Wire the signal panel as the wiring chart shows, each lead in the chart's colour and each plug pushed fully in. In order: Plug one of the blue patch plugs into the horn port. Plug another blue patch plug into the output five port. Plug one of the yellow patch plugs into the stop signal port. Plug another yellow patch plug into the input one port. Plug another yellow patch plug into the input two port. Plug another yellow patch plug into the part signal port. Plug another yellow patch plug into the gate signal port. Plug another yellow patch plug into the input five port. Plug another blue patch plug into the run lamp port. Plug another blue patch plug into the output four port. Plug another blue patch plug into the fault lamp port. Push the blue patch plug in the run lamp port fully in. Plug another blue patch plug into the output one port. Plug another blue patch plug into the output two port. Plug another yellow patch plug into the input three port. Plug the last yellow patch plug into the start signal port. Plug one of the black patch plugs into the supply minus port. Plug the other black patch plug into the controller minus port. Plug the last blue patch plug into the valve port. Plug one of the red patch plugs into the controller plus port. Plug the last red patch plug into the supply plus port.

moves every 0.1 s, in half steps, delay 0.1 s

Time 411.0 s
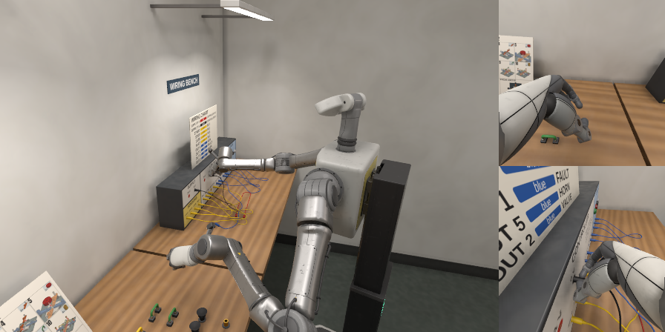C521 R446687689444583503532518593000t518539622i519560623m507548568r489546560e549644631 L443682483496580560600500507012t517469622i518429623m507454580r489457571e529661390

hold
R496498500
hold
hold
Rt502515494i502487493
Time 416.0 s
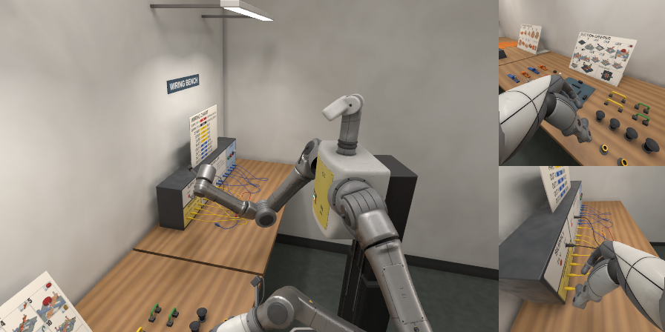C521 R436677599445583512545517588012t516531622i518571623m507547580r489543571e521683572 L478682405465580549581500559012t517469622i518429623m507454580r489457571e601662371

hold
hold
R518482496e499502468
R539464493e500502436
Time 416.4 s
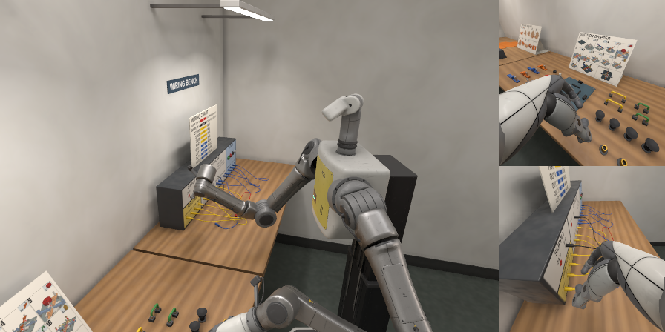C521 R437675599445583512545517588012t516531622i518571623m507547580r489543571e522683569 L478682405465580549581500559012t517469622i518429623m507454580r489457571e601662371

R556450487e505500419
R570450484e510500416
R579488493
R579532506e564538490
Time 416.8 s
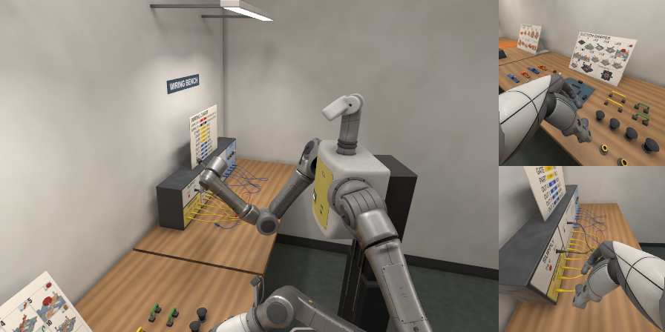C521 R451668596445582511544518588012t516531622i518571623m507547580r489543571e526685554 L478682405465580549581500559012t517469622i518429623m507454580r489457571e601661371

R561570519503506499500e580548532
R541596526504510500500e586546549
R531608526510520497500e576534537
R528608521514530497500e559522514
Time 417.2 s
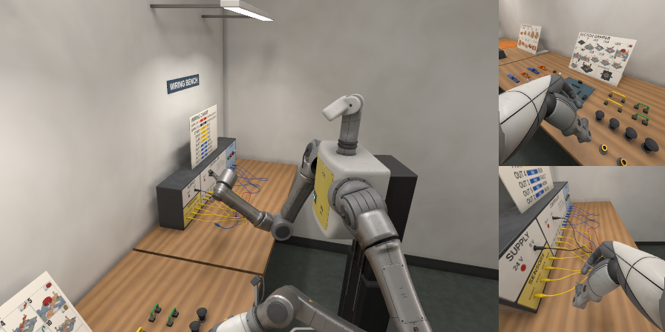C521 R462690602448582523555512583012t516531622i518571623m507547580r489543571e544694561 L478682405465580549581500559012t517469622i518429623m507454580r489457571e601662371

R524608515515536495500e540514507
R517606513515534495500e522506500
R511594511512528496500e507502498
R507576505508522496500e496500500
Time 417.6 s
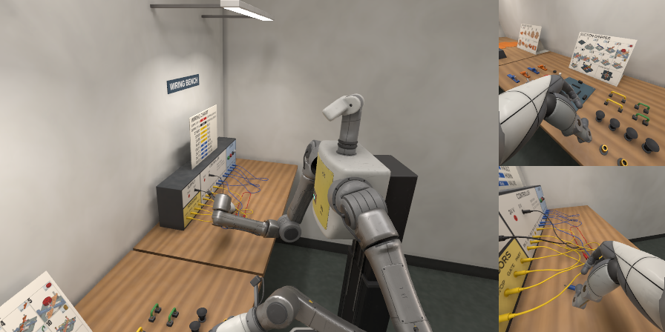C521 R465710604457580542572502570012t516531622i518571623m507547580r489543571e550696562 L478682405465580549581500559012t517469622i518429623m507454580r489457571e601662371

R504550501505512498500
R502530501
R502514501
hold
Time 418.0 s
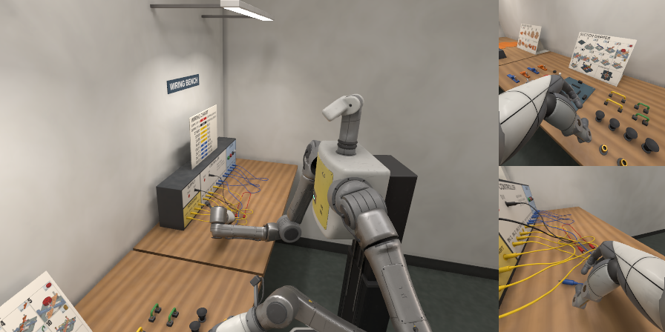C521 R466718605460580546575500566012t516531622i518571623m507547580r489543571e550696561 L478682405465580549581500559012t517469622i518429623m507454580r489457571e601662371

R501500503
hold
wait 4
R500500500
hold
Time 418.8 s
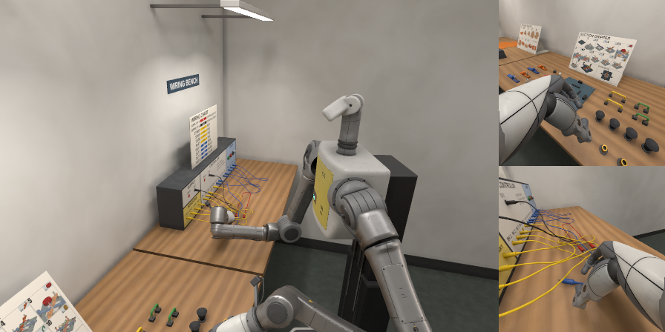C521 R466718605460580546575500566012t516531622i518571623m507547580r489543571e550696561 L478682405465580549581500559012t517469622i518429623m507454580r489457571e601662371

hold
hold
R502474501
R504452501500498500500
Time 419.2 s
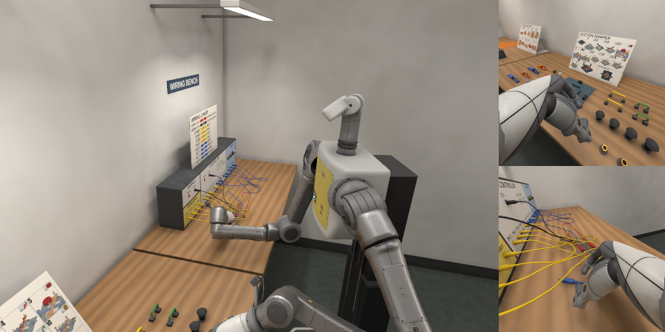C521 R465715604460580545575500566012t516531622i518571623m507547580r489543571e549696561 L478682405465580549581500559012t517469622i518429623m507454580r489457571e601662371

R506450502500482500500
R507458503500464500500
R513460505500454500500e556514544
R518460504499448502500e563512554
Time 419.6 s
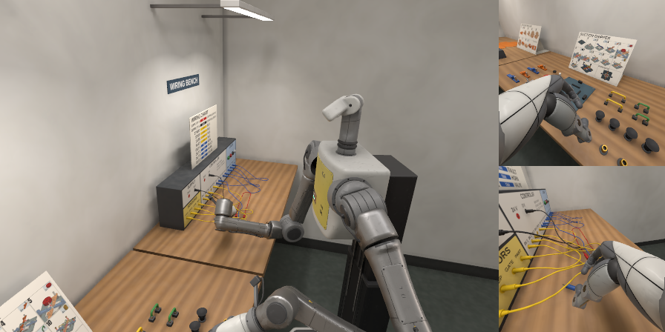C521 R466706604451580535558500581012t516531622i518571623m507547580r489543571e556698567 L478682405465580549581500559012t517469622i518429623m507454580r489457571e601662371

R522462504499446502500e570510554
R523464502500448500500e568506553
R519470501500456500500
R517478500500466500500
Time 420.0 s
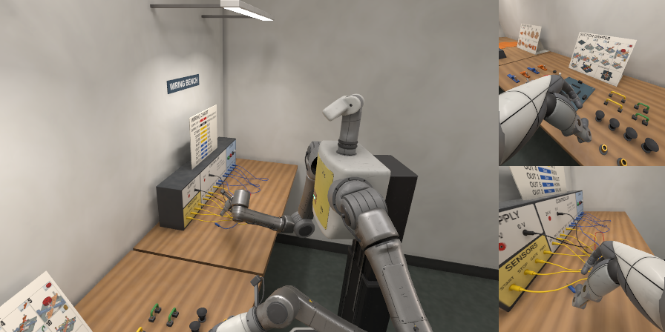C521 R471698603441580512520500598012t516531622i518571623m507547580r489543571e570699578 L478682405465580549581500559012t517469622i518429623m507454580r489457571e601662371

R510488502499482502500
R504496501
R501500503500500500500
hold
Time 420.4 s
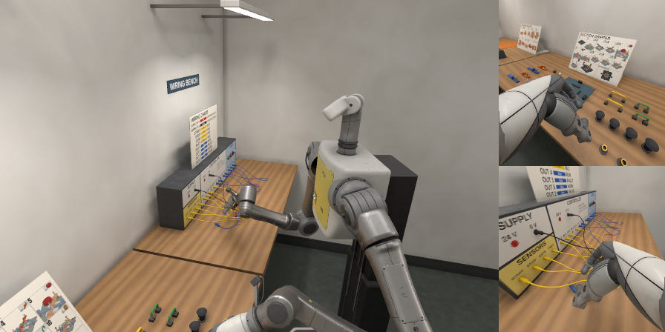C521 R471697603440580509515500599012t516531622i518571623m507547580r489543571e574699580 L478682405465580549581500559012t517469622i518429623m507454580r489457571e600662371

hold
B499495500
B496487500
B494478501
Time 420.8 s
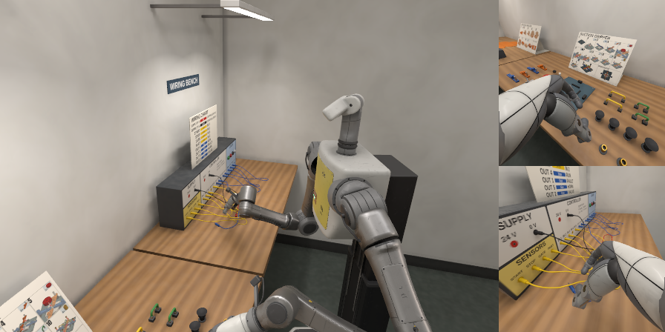C521 R472697605441580509515500599012t516531622i518571623m507547580r489543571e574699583 L479682407465580549581500559012t517469622i518429623m507454580r489457571e601662374

B491469500
B489461500
B487454500
B485448500
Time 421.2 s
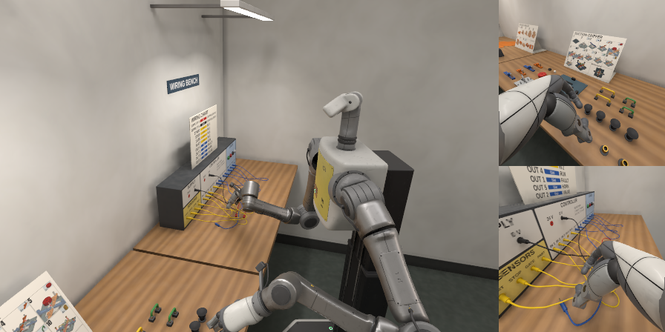C521 R476697622441580509515500599012t516531622i518571623m507547580r489543571e579699600 L483682424465580549581500559012t517469622i518429623m507454580r489457571e606662390

B484443500
B483439500
B482436500
B482434500
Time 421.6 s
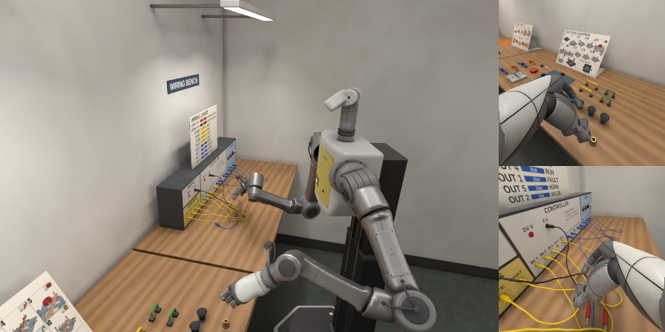C521 R483697649441580509515500599012t516531622i518571623m507547580r489543571e586699626 L491682451465580549581500559012t517469622i518429623m507454580r489457571e613662417

B482435500
B482437500
B483439500
B484443500
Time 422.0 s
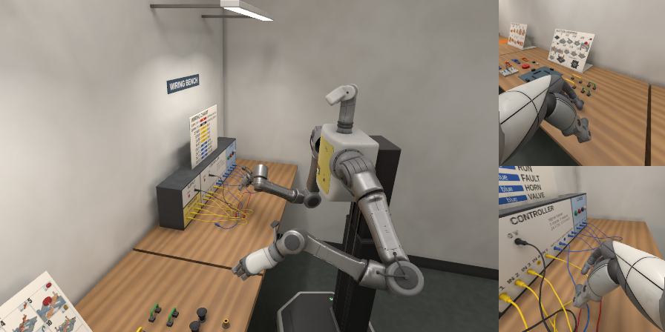C521 R491697677440580509515500599012t516531622i518571623m507547580r489543571e593699655 L498682479465580549581500559012t517469622i518429623m507454580r489457571e620662445

B485448500
B487454500
B489462500
B491470500
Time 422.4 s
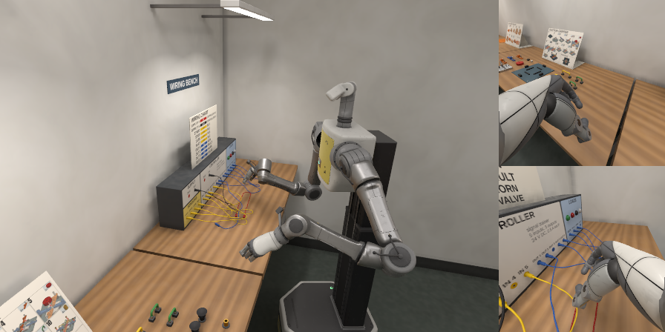C521 R497698700440580509515500599012t516531622i518571623m507547580r489543571e599699675 L504681502465580548581500559012t517469622i518429623m507454580r489457571e626662466

B494479500
B497488500
hold
hold
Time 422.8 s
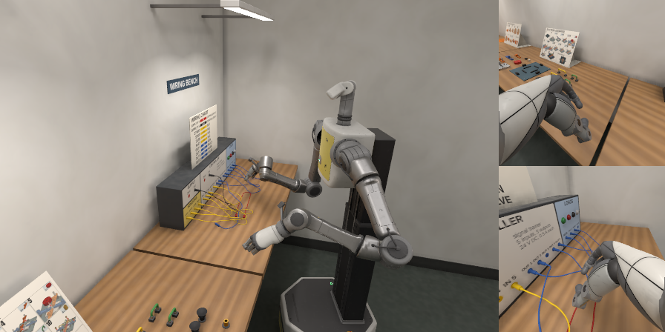C521 R498698705441580509515500599012t516531622i518571623m507547580r489543571e600699681 L505682506465580548581500559012t517469622i518429623m507454580r489457571e627662472

hold
hold
hold
R503500503
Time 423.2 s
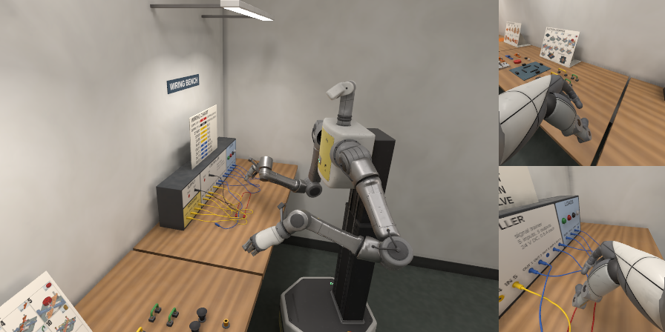C521 R498697704441580509515500599012t516531622i518571623m507547580r489543571e600699681 L505682506465580549581500559012t517469622i518429623m507454580r489457571e627662472

hold
hold
R503502493500488500500e512496526
R503504482500474500500e528494540
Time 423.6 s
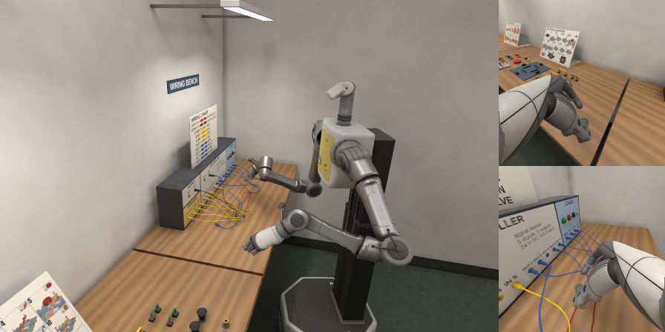C521 R498698702440580506509500600012t516531622i518571623m507547580r489543571e601699683 L505682506465580549581500559012t517469622i518429623m507454580r489457571e627662472

R503508475500464500500e540492541
R503510469498454499500e547488545
R503510463497448501500e550484555
R502510460499444502500e549478563
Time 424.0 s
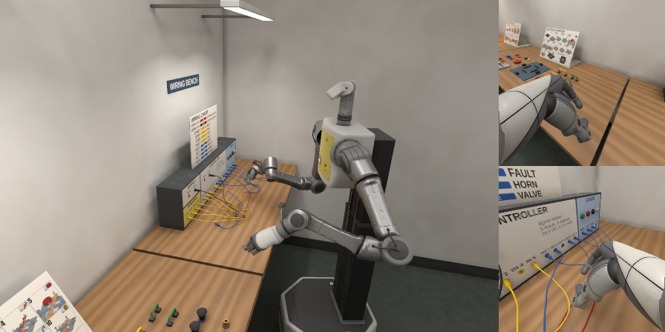C521 R498700695441580488480500598012t516531622i518571623m507547580r489543571e611697693 L505682506465580549581500559012t517469622i518429623m507454580r489457571e627662472

R502512460500442500500e542472571
R500512460498440499500e531468576
R500512460497440501500e522462579
R500514460497442501500e514456582
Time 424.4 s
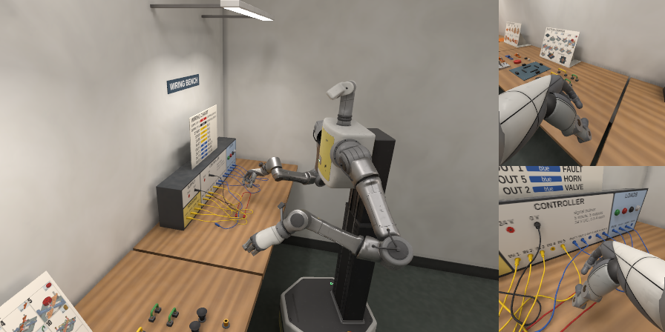C521 R498703685452580464440500580012t516531622i518571623m507547580r489543571e617690709 L505682506465580549581500559012t517469622i518429623m507454580r489457571e627662472

R500518460497442501500e501452584
R499522461497442501500e487446585
R497528467500442500500
R498532471498444499500
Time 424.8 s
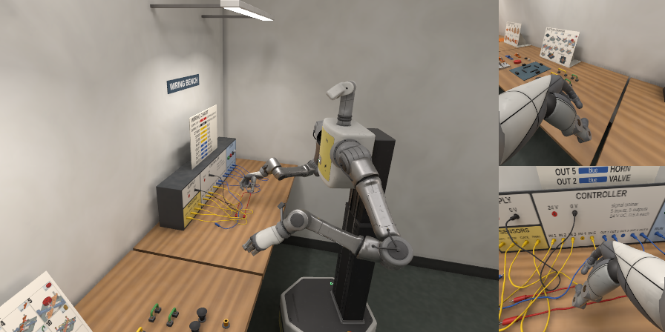C521 R498708675472581448412500547012t516531622i518571623m507547580r489543571e615679727 L505682506465580549581500559012t517469622i518429623m507454580r489457571e627662472

R498536482497454501500
R498536493497466501500
R500532500500480500500
R501524503
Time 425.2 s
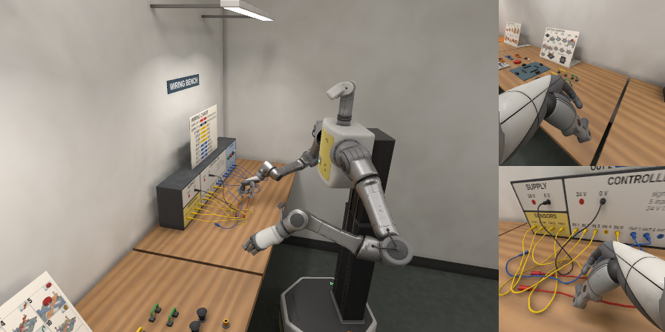C521 R498717672487580442402500522012t516531622i518571623m507547580r489543571e609671736 L505682506465580549581500559012t517469622i518429623m507454580r489457571e627662472

R502514501
hold
hold
hold
R496500488t500503500i500497500
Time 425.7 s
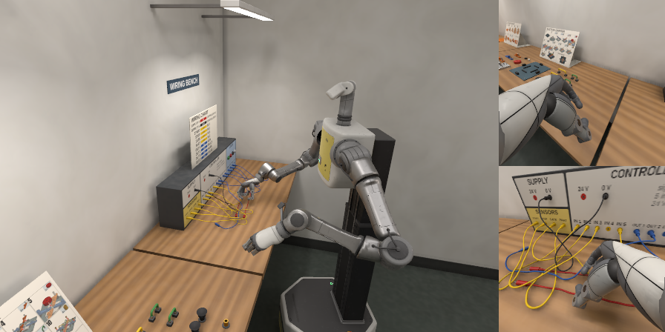C521 R498718672487580442402500522012t516531622i518571623m507547580r489543571e609671736 L505682506465580549581500559012t517469622i518429623m507454580r489457571e627662472

R491502473t501504500i500496500
R488504463t500504500i500496500
R486506458497500501500t500500501i500499500
R487512461t500503499i500497499m500500499r500500499
